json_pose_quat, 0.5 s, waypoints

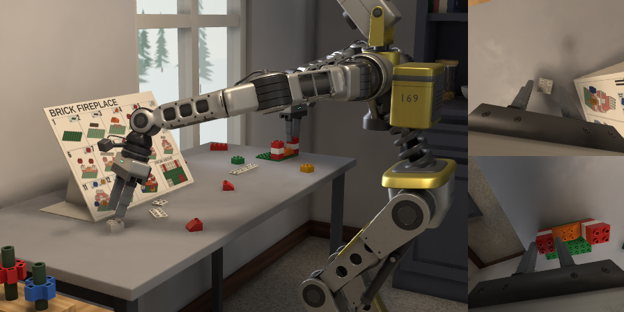R 403 -235 66, 0 0 -100, 16 99 0, 35. L 445 679 53, 20 32 -93, 84 -54 0, 50. Base. Camera -439 1731 479, 47 -86 -22, -88 -48 0
{"right": {"position": [0.403, -0.235, 0.066], "rotation": [0.000, 0.079, 0.997, 0.001], "gripper": 0.035}, "left": {"position": [0.445, 0.679, 0.053], "rotation": [0.092, -0.862, -0.469, -0.167], "gripper": 0.050}, "base": [0.000, 0.000, 0.000]}

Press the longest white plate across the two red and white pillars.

{"right": {"position": [0.404, -0.233, 0.082], "rotation": [0.000, 0.087, 0.996, 0.001], "gripper": 0.050}, "left": {"position": [0.445, 0.679, 0.052]}}
